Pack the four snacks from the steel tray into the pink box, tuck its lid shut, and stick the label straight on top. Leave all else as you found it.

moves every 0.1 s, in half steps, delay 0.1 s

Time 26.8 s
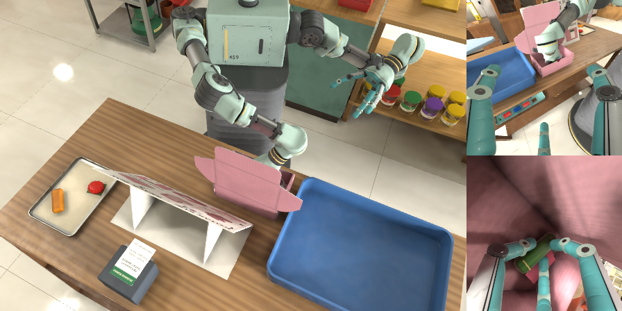C555 R510757394441577474420447526028t500477646i516509644m479511646e484684433 L593704441430546446429463560142t500582647i571459647m429459647e644734512

hold
R496498502m504496498
hold
hold
hold
R496494502t500503499m503497499
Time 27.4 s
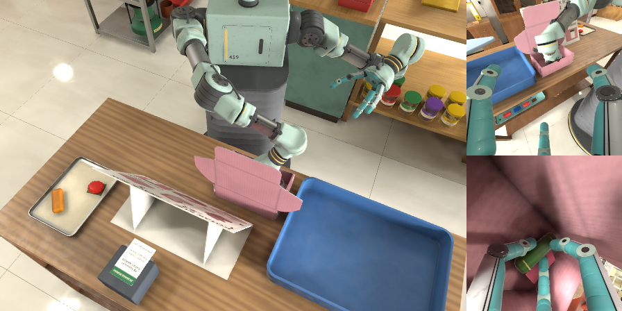C555 R510757394441577474420447526028t500477646i516509644m479511646e484684433 L593704441430546446429463560142t500582647i571459647m429459647e644734512

R496490502t500501500m501499500
R498474502t500499500i501500500m499500500
R498454504498502500500t500498500i502501500m498501500
R495426509494508499500t500497499i503502500m497501499
R488404515488516497500t500496500i504503501m496502500
R469396530479524494500t500496500i506504501m497502500e462428500
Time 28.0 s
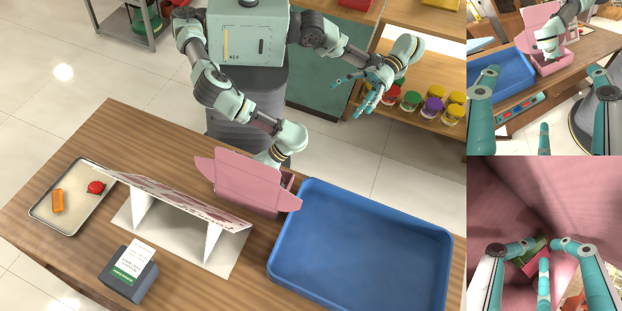C555 R510751394441576474420447527032t500474646i518510644m477512646e484680434 L593704441430546446429463560142t500582647i571459647m429459647e644734512

R446398540473528493500t500497501i506504502m498502501
R419412551469530491500i505503501
R400426556469532491500i504502501m499501500
R384442557471530491500t500499500e390434506
R375454554473528489500
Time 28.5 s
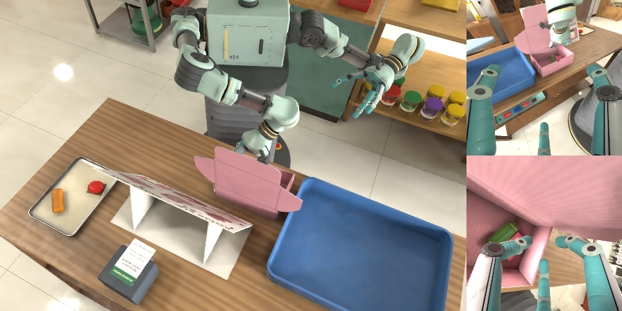C555 R499732402440575471424458550044t500470647i525515646m474515647e469664433 L593704441430546446429463560142t500582647i571459647m429459647e644734512

R368464547475526489500
R364472542478524486500
R361478536480522486500e360472530
R358482530484522484500
R358484526486520483500
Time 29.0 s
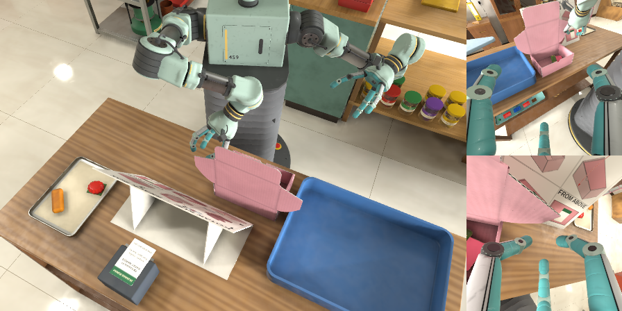C555 R473725411441575469432476569045t500469647i526515646m473515646e442655436 L593704441430546446429463560142t500582647i571459647m429459647e644734512

R357488520488520481500
R357490514490520479500
R356492508492520479500
R355494500493520477500
R354498494497520474500
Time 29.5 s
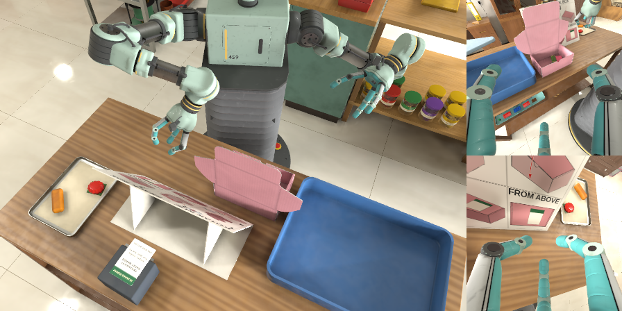C555 R447723414447579470439490579045t500469647i526515646m473515646e410655449 L593704441430546446429463560142t500582647i571459647m429459647e644734513

R356502488499520472500
R355506482501520472500
R356512476503520470500
R360518470506520467500
R365528463510522465500
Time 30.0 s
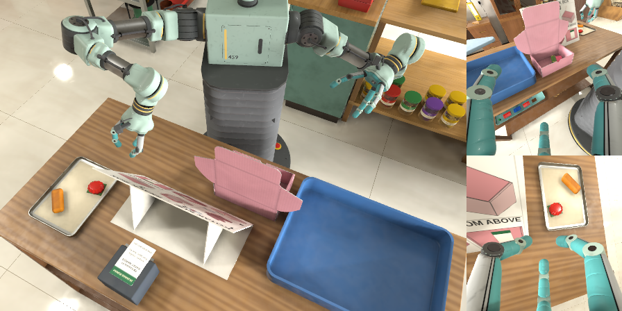C555 R415724411460589476452502588045t500469647i526515646m473515646e385663469 L593704441430546446429463560142t500582647i571459647m429459647e644734513

R371540460512522462500
R384554457514524462500e486556502
R399568457516522462500
R421578463516520466500
R444582470515516470500
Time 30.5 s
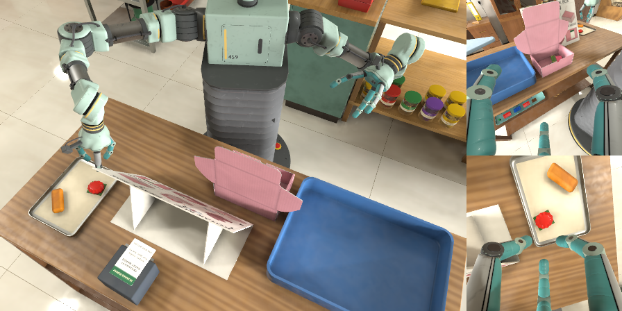C555 R391734403483598490467504594045t500469647i526515646m473515646e378674475 L593704441430546446429463560142t500582647i571459647m429459647e644734513

R463576478509514477500
R478568484508510483500
R489544491505506489500
R496522496
hold
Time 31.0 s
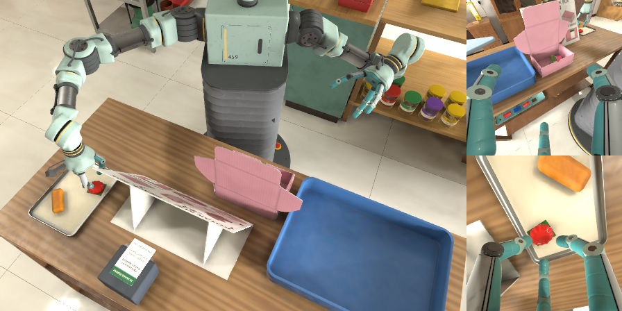C555 R383749398499600500476500597045t500469647i526515646m473515646e381683468 L593704441430547446429463560142t500582647i571459647m429459647e644734513

hold
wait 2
R500498502
R502498502
hold
hold
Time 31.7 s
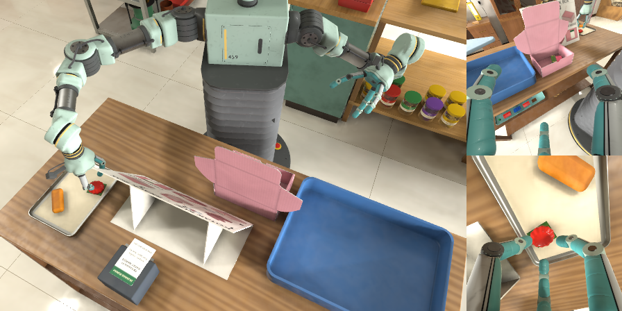C555 R383750398500600500477500597045t500469647i526515646m473515646e382683468 L593704441430547446429463560142t500582647i571459647m429459647e644734513

hold
R500518500t500496500i504502500m496503500
R502536500t500492500i508504500m493505500
R500550500
R500548500
R500540502t500498500m498501500
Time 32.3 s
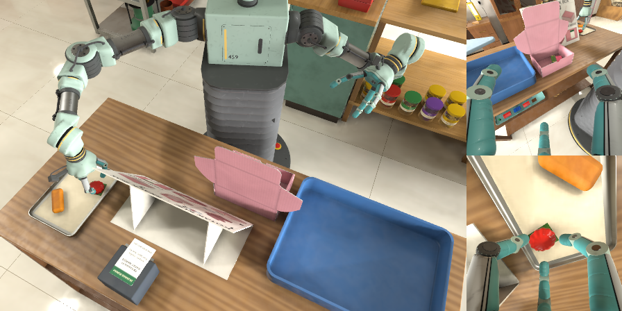C555 R383755397500600500477500597059t500462647i532519646m468519646e382686467 L593704441430547446429463560142t500582647i571459647m429459647e644734513

R502528502
R502516502
hold
hold
hold
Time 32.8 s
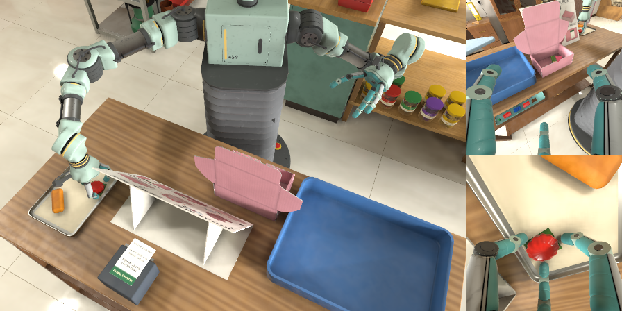C555 R383761397500600500477500597063t500461647i534519646m466520646e382689467 L593704441430547446429463560142t500582647i571459647m429459647e644734513

Rt500509500i493496500m507496500
Rt500512500i490494500m510494500
Rt500511500i490494500m510494500
Rt500502499i497498499m503498499
Rt500503498i495497498m504498498
hold
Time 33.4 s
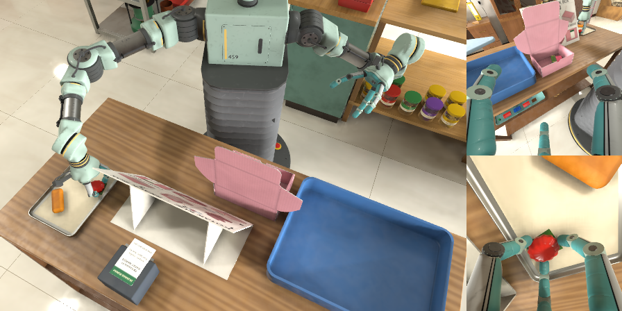C555 R383761397500600500477500597048t500469647i528516647m472516647e382689467 L593704441430546446429463560142t500582647i571459647m429459647e644734513

R498488502m503498499
R500470502i496498499
R507444505492502499500
R517418512483508496500
R539404522471512493500
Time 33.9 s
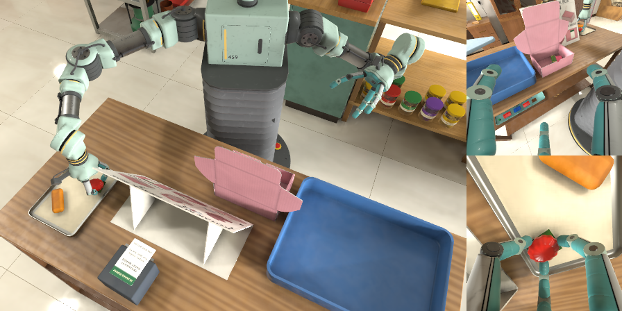C555 R384756397500600499477501597047t500469646i528516646m472516646e382687467 L593704441430547446429463560142t500582647i571459647m429459647e644734513

R564404535465514490500
R589414542462514486500
R606428546464514484500
R618440545468512484500
R624450544470512483500
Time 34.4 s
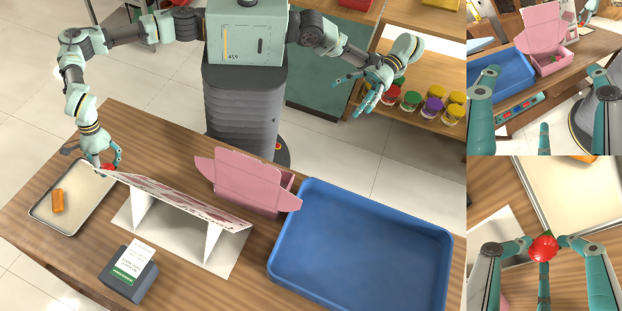C555 R396740403505597477486524596047t500469646i527516646m472516646e373684484 L593704442430546446429463560142t500582647i571459647m429459647e644734513

R630458542474510483500i497497499m504499499
R631466539478510482500
R633470535482510482500
R634474531486510481500m503498499e514492466
R636476527490510483500
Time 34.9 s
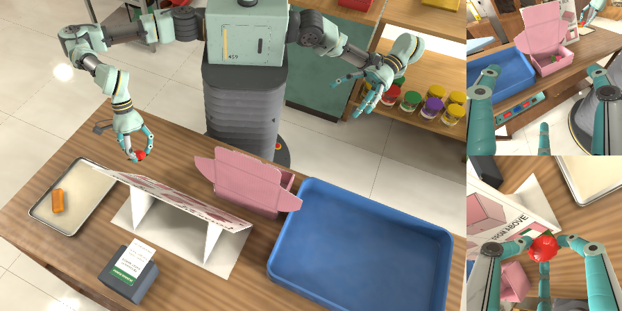C555 R423732410513590459498542591047t500469646i528515646m473516646e370685489 L593704441430547446429463560142t500582647i571459647m429459647e644734513

R635480521492510485500
R637482517496510484500
R638484513500510486500
R640488506504510485500
R639490502507512487500
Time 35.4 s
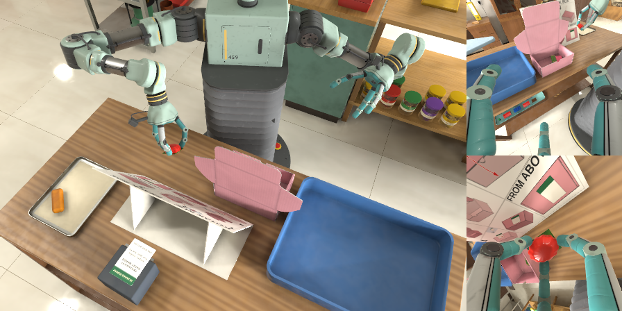C555 R453728414520586453510546588046t500469646i528515646m473516646e377682475 L593704441430547446429463560142t500582647i571459647m429459647e644734512

R638494496511512489500i496498498
R638496492515512490500
R637500484519514492500e622486390
R636504479521514494500i497499499
R634512475526516495500
